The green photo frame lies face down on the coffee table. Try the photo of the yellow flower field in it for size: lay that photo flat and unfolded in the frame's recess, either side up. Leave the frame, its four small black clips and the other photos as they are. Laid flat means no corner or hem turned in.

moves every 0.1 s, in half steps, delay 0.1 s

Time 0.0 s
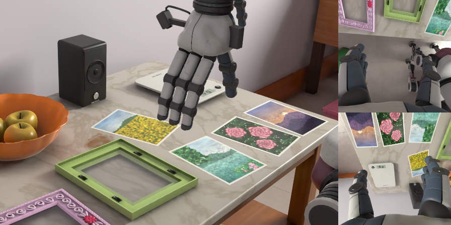C524 R538582563500600500436500423126t500425645i523574647m500574647r477574647e586463584 L520581451500600500564500577126t500576645i523426647m500426647r477426647e516464504

hold
Lt500502499i500498499m500498499r500498499
Lt500510494i500490495m500490495r500490495
Lt500519487i500480489m500480489r500480489
Lt500524483i500476485m500476485r500476485
Lt500519484i500481486m500481486r500481486
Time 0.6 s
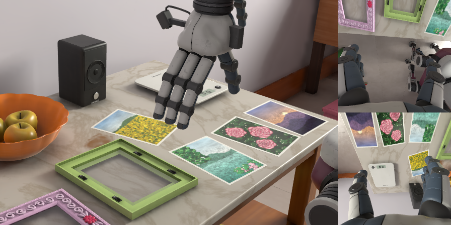C524 R538582563500600500436500423126t500425645i523574647m500574647r477574647e586463584 L520581451500600500564500577126t500587638i523412640m500412640r477412640e516464504

hold
Lt500506494
hold
Li500499499m500499499r500499499
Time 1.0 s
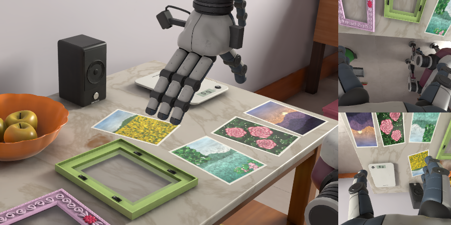C524 R538582563500600500436500423126t500425645i523574647m500574647r477574647e586463584 L520581451500600500564500577126t500602626i523399629m500399629r477399629e516464504

Le496482480
Le491456448
Le488442420
Le490444412
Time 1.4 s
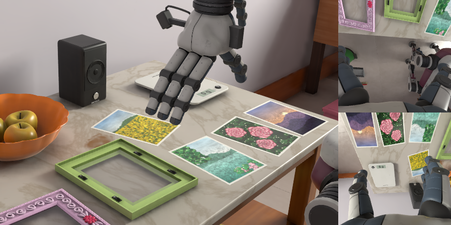C524 R538581563500600500436500423126t500425645i523574647m500574647r477574647e586463584 L520581450500600500564500577126t500602625i523399629m500399629r477399629e515460499

Lt500499501i500501501m500501501r500501501e494452412
L498502510500504500500t500491508i500511506m500511506r500511506
L495510526500510500500t500488510i500513508m500513508r500513508
L485524554500520500500t500488510i500512508m500512508r500512508
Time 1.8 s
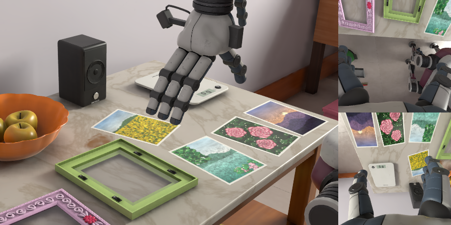C524 R539581563500600500436500423126t500425645i523574647m500574647r477574647e586463584 L520581452500600500566500576126t500599628i523405633m500405633r477405633e514451484

L476532577500528500500t500488509i500510507m500510507r500510507
L474536591500534500500t500496504i500505504m500505504r500505504
L474538595500536500500t500495504i500504503m500504503r500504503e520528569
L474540597500536500500e522530567
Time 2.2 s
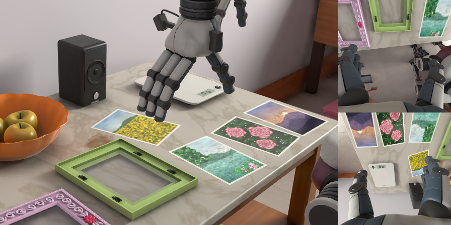C524 R539581563500600500436500423126t500425645i523574647m500574647r477574647e586463584 L515588468500600500580500560126t500589637i523415640m500415640r477415640e516455496

L474540595502536500500t500496502e513528544
L472538595502536500500e503520522
L472538595502536500500e496520510
L474540597500536502500e486522498
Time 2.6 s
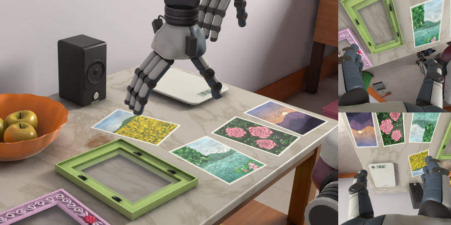C524 R538581563500600500436500423126t500425645i523574647m500574647r477574647e586463584 L510597488500600500593500537126t500585639i523417641m500417641r477417641e518461506

L476542595500536500500
L472540595502536500500
L468536595502534502500
L470536595502534502500
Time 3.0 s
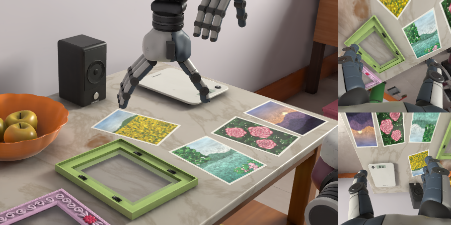C524 R538582563500600500436500423126t500425645i523574647m500574647r477574647e586463584 L504605509500600500599500511126t500584640i523417642m500417642r477417642e509467496

L472538597502536500500
L472542595502536500500
L474542593502536500500
L476546593500536500500
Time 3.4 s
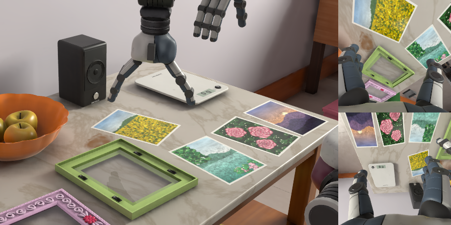C524 R538582563500600500436500423126t500425645i523574647m500574647r477574647e586463584 L498614529500600500599500485126t500584640i523417642m500417642r477417642e503483492

L476554589500536502500
L478562577502532502500
L482568564502526502500
L489560542502518502500
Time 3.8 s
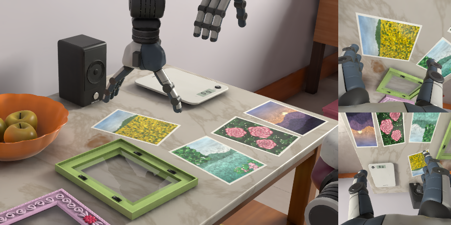C524 R538582563500600500436500423126t500425645i523574647m500574647r477574647e586463584 L493625546500600499593500462126t500584640i523417642m500417642r477417642e505501499

L496546520
L498526506
hold
hold
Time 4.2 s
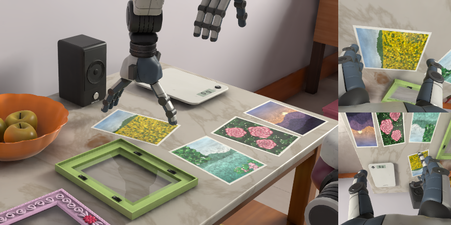C524 R538581563500600500436500423126t500425645i523574647m500574647r477574647e586463584 L492633550500600500590500457126t500584640i523417642m500417642r477417642e509513503

hold
hold
L500502500
L494512500
L490520502
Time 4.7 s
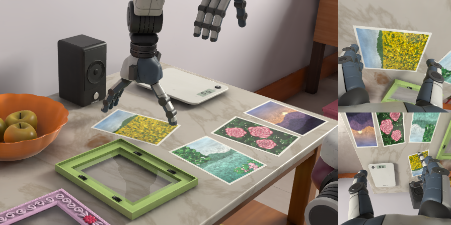C524 R538582563500600500436500423126t500425645i523574647m500574647r477574647e586463584 L492633550499600500590501457126t500584640i523417642m500417642r477417642e509513503

L492524502502500498500
L494522502
L496518500500500500500
L498516500
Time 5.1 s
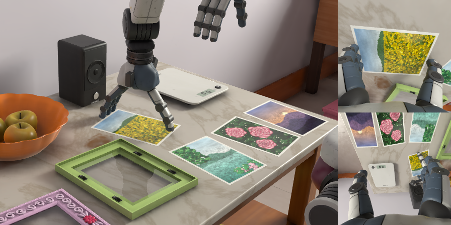C524 R538582563500600500436500423126t500425645i523574647m500574647r477574647e586463584 L491638551500600501590500457126t500584640i523417642m500417642r477417642e510519502

L498514500
L500514500
L502518500
L502518498t500497503i500507504m500507504r500507504
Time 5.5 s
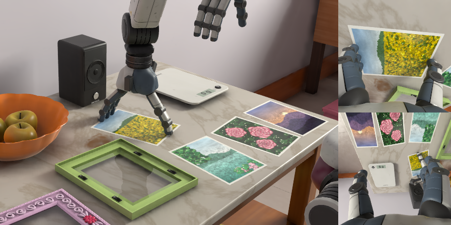C524 R539581563500600500436500423126t500425645i523574647m500574647r477574647e586463584 L490640551499600501590501457126t500585639i523417641m500417642r477417641e512522503

L502520498t500497503
Lt500494503
Lt500490505i500504502m500504502r500504502
Lt500482509i500509504m500509504r500509504
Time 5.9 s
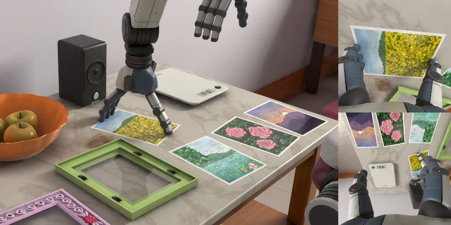C524 R539582563500600500436500423126t500425645i523574647m500574647r477574647e586464584 L490640551498600501590502457126t500586639i523419643m500419643r477419643e512522503

Lt500473511i500514505m500514505r500514505
L506520498t500470511i500515506m500515506r500515506
hold
hold
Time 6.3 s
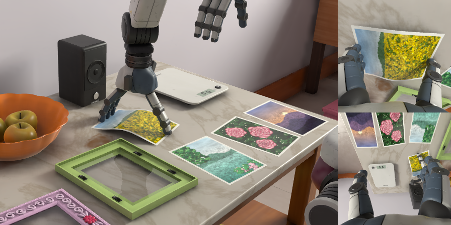C524 R539582563500600500436500423126t500425645i523574647m500574647r477574647e586464584 L490639551499600501590501457126t500582641i523422644m500422644r477422645e512522503

hold
Li500510503m500510503r500510503
Lt500482506i500509503m500509503r500509503
L504514494t500484506i500508503
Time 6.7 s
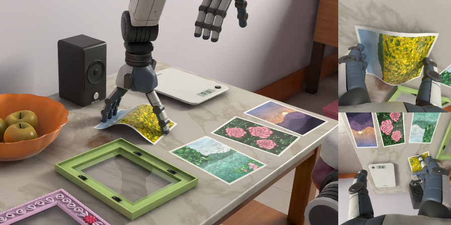C524 R539582563500600500436500423126t500425645i523574647m500574647r477574647e586464584 L490639551500600501590501457126t500576644i523426646m500426646r477426646e512522503

L504496494t500484506i500508503m500508503
L502492496t500484505i500508503m500509503r500509503
L500498498
Lt500491502
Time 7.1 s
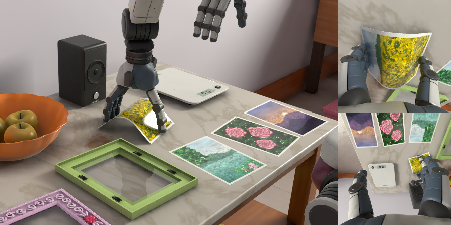C524 R538581563500600500436500423126t500425645i523574647m500574647r477574647e586463584 L490637551500600500590500457116t500566648i523432648m500432648r477432648e510519503

Li500503501
L502504498t500494500i500503500r500503500
Lt500495500m500503500
Lt500495500i500503500m500503500r500503500
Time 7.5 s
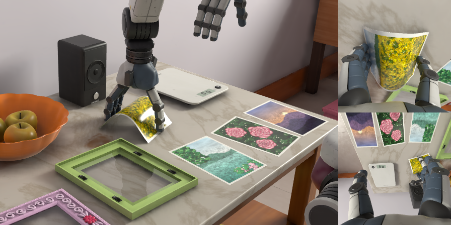C524 R538581563500600500436500423126t500425645i523574647m500574647r477574647e586463584 L490637551500600501590500457108t500561649i523435649m500435649r477435649e510518503

L500504498t500494500i500504500m500504500r500504500
Li500504500m500504500r500504500
Lt500495500i500504500m500504500r500504500
L502504498t500495499i500504500m500504500r500504500
Lt500495499i500504500r500504500
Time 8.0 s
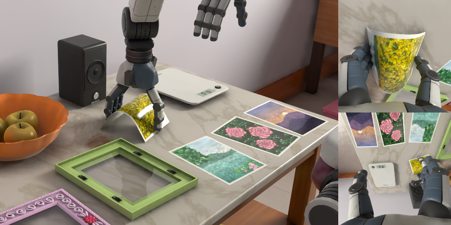C524 R538581563500600500436500423126t500425645i523574647m500574647r477574647e586463584 L490637551500600501590501457099t500556649i523439649m500439649r477439648e510518503

L502502498t500495499i500504500m500504500r500504500
Lt500495499i500504499m500504499r500504499
hold
L500504498t500499499
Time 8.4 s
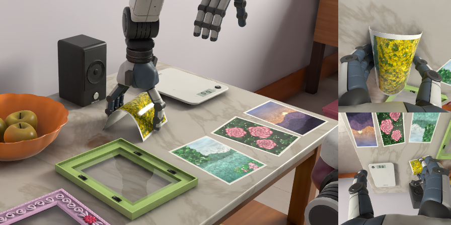C524 R538581563500600500436500423126t500425645i523574647m500574647r477574647e586463584 L490637551500600501590500457090t500552647i523444648m500444648r477443648e510518503

Lt500501498i500501499m500501499r500502499
L500500500t500503498r500501499
L500496500t500503499
L500494500i500501500m500501500r500501500
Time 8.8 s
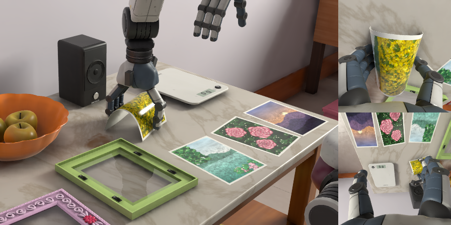C524 R538581563500600500436500423126t500425645i523574647m500574647r477574647e586463584 L490637551500600500590500457089t500553646i523445647m500446647r477446647e510518503

L500488498
L502482498
L502472496
L500462488500502500500
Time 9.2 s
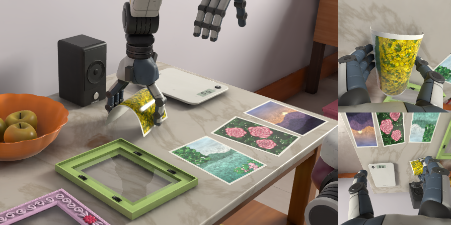C524 R538581563500600500436500423126t500425645i523574647m500574647r477574647e586463584 L490633550500600501590501457090t500554645i523446647m500446647r477446647e509515502

L499454460500508500500t500501500
L500456432500512500500
L498470412500514498500
L498486402498516498500e472460437
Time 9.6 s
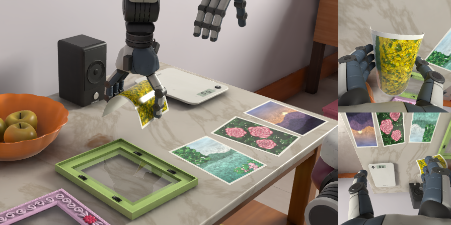C524 R538581563500600500436500423126t500425645i523574647m500574647r477574647e586463584 L490624541499600501588501452091t500555645i523446647m500446647r477446647e505502498

L499498398498518498500e476472437
L498500400500516500500e481476442
L498500400500516500500
L498502400498516500500
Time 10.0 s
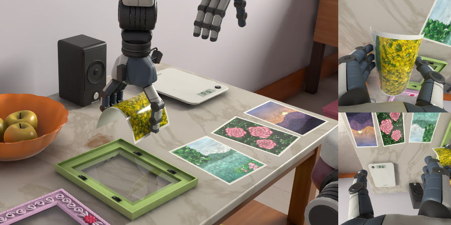C524 R538581563500600500436500423126t500425645i523574647m500574647r477574647e586463584 L490623522499600501582501443092t500556645i523446647m500446647r477446647e500495485

L499506398498516498500
L498508402498516500500
L500518410500512500500e491504454
L498528428500508500500
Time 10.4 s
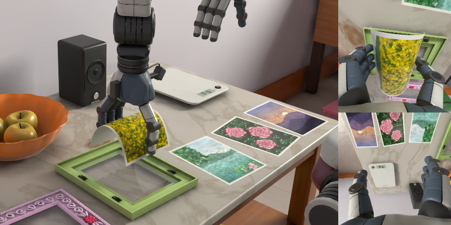C524 R538581563500600500436500423126t500425645i523574647m500574647r477574647e586463584 L489624499499600501573501432092t500556645i523446647m500446647r477446647e497491474

L499534456
L498526482498502500500
L502514496
hold
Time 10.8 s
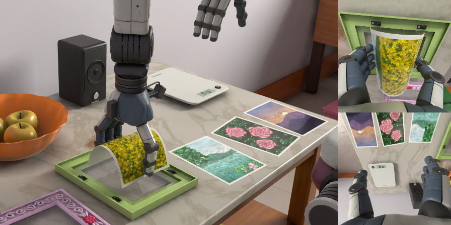C524 R538581563500600500436500423126t500425645i523574647m500574647r477574647e586463584 L489630491500600501572501430092t500556645i523446647m500446647r477446647e496495470

hold
L500500500
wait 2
L498504498
L494506496
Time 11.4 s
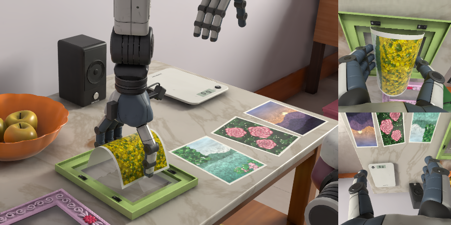C524 R538582563500600500436500423126t500425645i523574647m500574647r477574647e586463584 L489630490500600500572500430092t500556645i523446647m500446647r477446647e496495470

L496510496
L500514498
L500516500
L498514500
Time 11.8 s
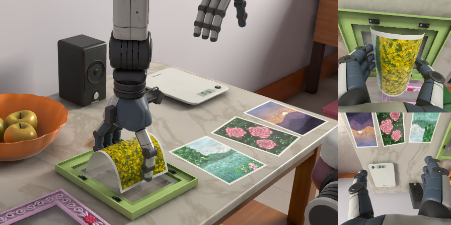C524 R538582563500600500436500423126t500425645i523574647m500574647r477574647e586463584 L489633490500600500572500430092t500556645i523446647m500446647r477446647e496497469

L500510500
L500508500i500500499m500500499r500499500
Lt500506500i500494500m500494500r500494500
Lt500513500i500484499m500483499r500487500
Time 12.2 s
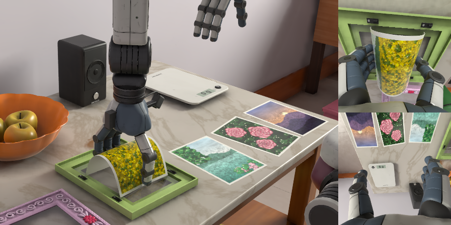C524 R538582563500600500436500423126t500425645i523574647m500574647r477574647e586463584 L488635490500600500572500430092t500556645i523446647m500446647r477445647e497500470

Lt500521498i500480498m500480498r500483499
Lt500518497i500487498m500487498r500482497
Lt500512497i500491498m500490498r500486497
Lt500509497i500495499r500492498
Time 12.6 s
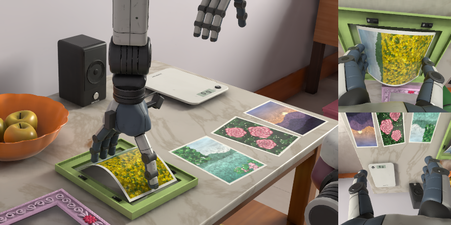C524 R538582563500600500436500423126t500425645i523574647m500574647r477574647e586463584 L488635490500600500572500430126t500576644i523426645m500427645r477425645e497500470

Lt500505498m500497499r500499499
Lt500501500r500502501
hold
hold
hold
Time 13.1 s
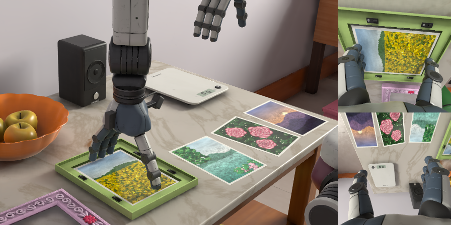C524 R538582563500600500436500423126t500425645i523574647m500574647r477574647e586463584 L488635490500600500572500430126t500581642i523422644m500422644r477422645e497500470

Lt500499500
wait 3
L500482500
L504460502e500462494
L512432512e502436496
L522416521e506422502
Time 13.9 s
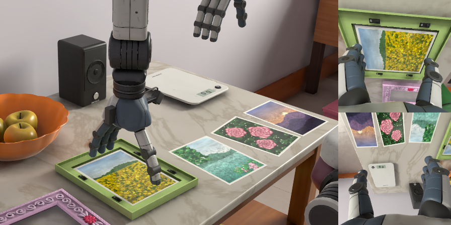C524 R538582563500600500436500423126t500425645i523574647m500574647r477574647e586463584 L489631490500600501572501430126t500579643i523422644m500422644r477422645e496496470

L531420533e510422514
L537434537e513436522
L531454529e512456520
L521472521e508474512
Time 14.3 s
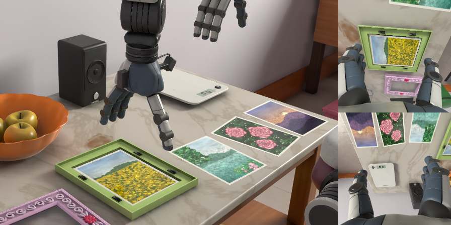C524 R538582563500600500436500423126t500425645i523574647m500574647r477574647e586463584 L494615496499600501572501430126t500580642i523422644m500422644r477422645e498481472

L512490510
hold
hold
hold
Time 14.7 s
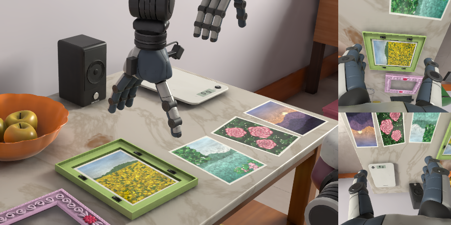C524 R538582563500600500436500423126t500425645i523574647m500574647r477574647e586463584 L497611499500600500572500430126t500580642i523422644m500422644r477422645e500477474

hold
hold
hold
hold
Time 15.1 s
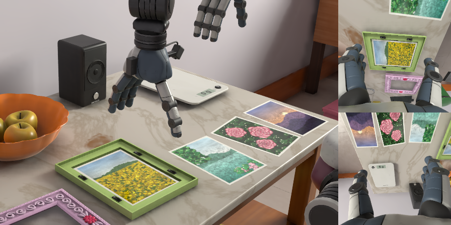C524 R538582563500600500436500423126t500425645i523574647m500574647r477574647e586463584 L497611499500600500572500430126t500580642i523422644m500422644r477422645e499477474

hold
hold
hold
hold
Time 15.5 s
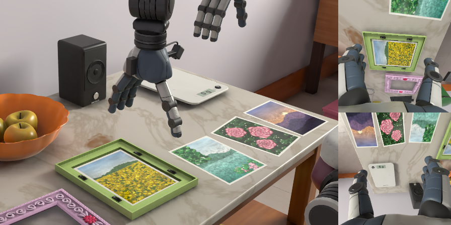C524 R538582563500600500436500423126t500425645i523574647m500574647r477574647e586463584 L497611499500600500572500430126t500580642i523422644m500422644r477422645e499477474

done
